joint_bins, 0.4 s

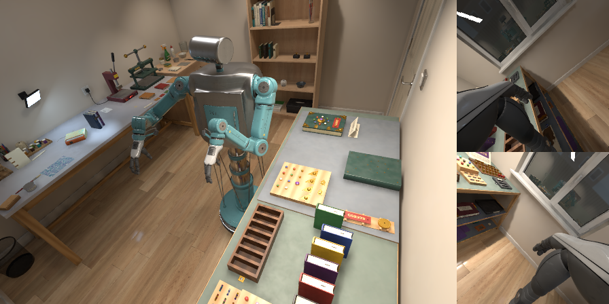R joints 26 51 -15 119 42 -86 31, 464 -326 237, 0 0 -100, 100 0 0, 96, tips 15 -12 123, 21 106 124, 4 106 125. L joints 28 -2 -31 123 -8 -114 27, 429 77 241, 0 0 -100, -100 0 0, 96, tips 15 12 123, 21 -106 124, 4 -106 125. Torso joints 437. Base. Camera 1102 554 1014, -67 -38 -63, -37 92 -15

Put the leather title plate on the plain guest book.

128 128 128 128 128 128 128 255 128 128 128 128 128 128 128 128 128 137 136 124 120 140 131 139 255 128 128 128 128 128 128 128 128 128 128 128 128 128
